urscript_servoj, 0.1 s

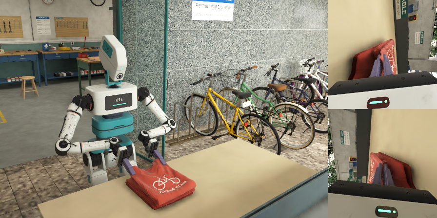R joints 40 37 -81 119 -21 -79 -3, 528 -125 886, 92 -1 -40, -40 1 -92, 6. L joints 33 30 -73 116 -24 -78 -11, 531 93 884, 92 -1 -40, 40 0 92, 7. Torso joints 382. Base. Camera 1794 -863 1741, -76 57 -30, 60 80 2
servoj([0.7047, 0.6530, -1.4195, 2.0703, -0.3641, -1.3866, -0.0469]) # right
rq_move(243) # right
servoj([0.5751, 0.5319, -1.2765, 2.0182, -0.4217, -1.3656, -0.1902]) # left
rq_move(241) # left
set_torso([0.382])
set_base([0.000, 0.000, 0.0000])

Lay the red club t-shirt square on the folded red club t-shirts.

servoj([0.6606, 0.6547, -1.4499, 2.0608, -0.4529, -1.3865, -0.0088]) # right
rq_move(255) # right
servoj([0.5347, 0.5345, -1.3054, 2.0090, -0.5024, -1.3581, -0.1498]) # left
rq_move(255) # left
set_base([0.000, 0.000, -0.0001])
